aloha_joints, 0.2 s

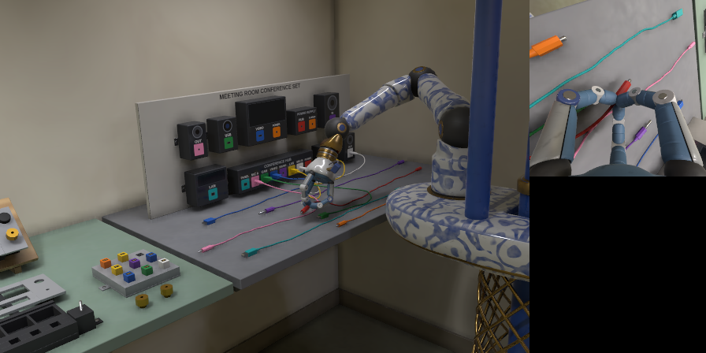R joints 48 73 75 126 -64 35 27, 408 212 44, -4 59 -80, 84 46 30, 1, tips 0 -10 132, 5 3 129, -8 6 133. Torso joints 513. Base. Camera -556 1262 526, 71 -65 -26, -69 -73 -5
[0.840, 1.269, 1.309, 2.199, -1.110, 0.606, 0.470, 0.01, 0.000, -0.010, 0.132, 0.005, 0.003, 0.129, -0.008, 0.006, 0.133, 0.513, 0.000, 0.000, 0.000]

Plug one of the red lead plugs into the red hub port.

[0.933, 1.238, 1.390, 2.230, -1.071, 0.633, 0.510, 0.00, 0.000, -0.002, 0.127, -0.002, -0.001, 0.124, 0.003, -0.002, 0.123, 0.514, 0.000, 0.000, 0.000]
